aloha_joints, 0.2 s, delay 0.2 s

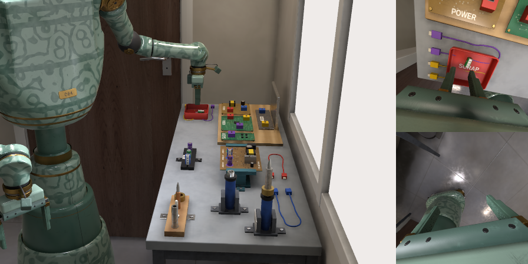R joints 18 42 -56 94 62 -84 68, 318 -261 798, 0 0 -100, 0 -100 0, 110. L joints -35 32 58 75 78 -98 15, 26 677 879, -1 0 -100, 66 -75 -1, 31. Torso joints 476. Base. Camera 1349 -665 1501, -65 66 -38, 71 70 0
[-0.615, 0.553, 1.012, 1.313, 1.353, -1.717, 0.254, 0.28, 0.307, 0.731, -0.969, 1.640, 1.089, -1.465, 1.194, 1.00, 0.476, 0.000, 0.000, 0.000]

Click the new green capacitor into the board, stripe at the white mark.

[-0.759, 0.567, 0.909, 1.573, 1.453, -1.717, 0.516, 0.28, 0.308, 0.731, -0.969, 1.641, 1.089, -1.467, 1.195, 1.00, 0.476, 0.000, 0.000, 0.000]
